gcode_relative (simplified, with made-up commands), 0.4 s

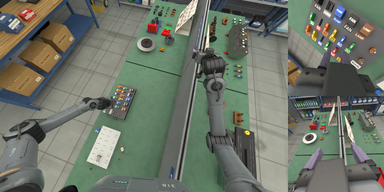R 684 -314 511, 85 -19 -49, -16 -98 9, 94. L 481 287 108, 38 -11 -92, -92 -13 -37, 34. Base. Camera 216 3 973, 36 2 -93, 6 -100 0

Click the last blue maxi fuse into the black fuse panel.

T2 G91 G1 X-78.6 Y43.3 Z-1.7 A12.0 B7.2 C-35.1 S33.9
